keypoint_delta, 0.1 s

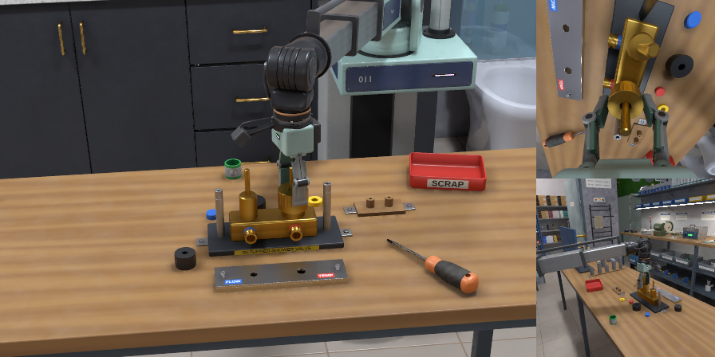R 28 701 1306, 0 100 0, -34 0 94, 53. Base. Camera 798, -1 46 89, 100 2 0

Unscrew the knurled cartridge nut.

R500500500509500516491500484 B500500500
